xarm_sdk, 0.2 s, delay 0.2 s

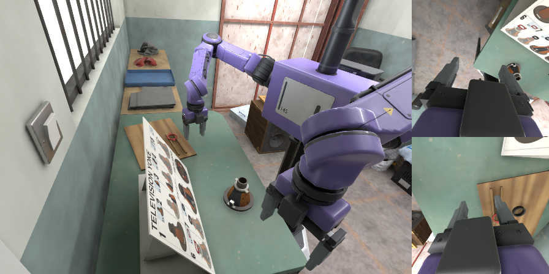R 409 -262 106, 0 1 -100, 100 -8 0, 64. L 550 300 281, 0 0 -100, 0 -100 0, 94. Base. Camera 813 385 638, -48 -66 -58, -84 54 7
right.set_servo_cartesian([408.6, -262.4, 106.1, 179.9, -0.7, 85.5])
right.set_gripper_position(575)
left.set_servo_cartesian([550.1, 299.8, 280.9, 180.0, 0.0, 0.0])
left.set_gripper_position(850)
base.move(0.0, 0.0, 0.0)

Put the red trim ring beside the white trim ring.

right.set_servo_cartesian([444.1, -383.3, 92.4, 180.1, -0.1, 85.5])
left.set_servo_cartesian([550.2, 299.9, 280.9, 180.0, 0.0, 0.0])
